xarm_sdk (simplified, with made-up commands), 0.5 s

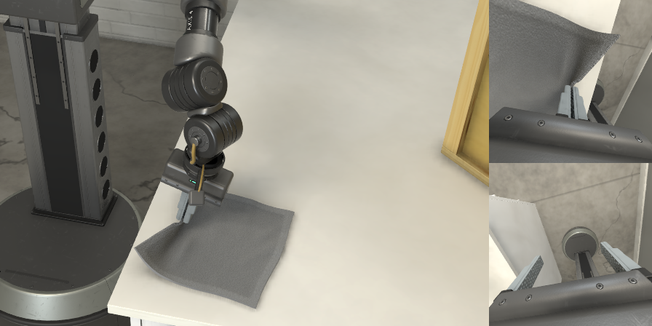R 455 46 1192, 0 0 -100, 0 -100 0, 110. L 564 533 977, -2 -24 -97, -9 -97 24, 3. Camera 1581 808 1986, -75 -13 -64, -20 98 4
right.set_servo_cartesian([454.9, 45.6, 1192.0, 180.0, 0.0, 0.0])
right.set_gripper_position(850)
left.set_servo_cartesian([563.8, 532.8, 977.0, 166.1, 0.0, -5.4])
left.set_gripper_position(19)

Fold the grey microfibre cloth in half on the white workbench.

right.set_servo_cartesian([454.7, 45.2, 1191.9, 180.0, 0.0, 0.0])
left.set_servo_cartesian([567.8, 566.7, 981.4, 165.1, 0.3, -5.5])
left.set_gripper_position(2)
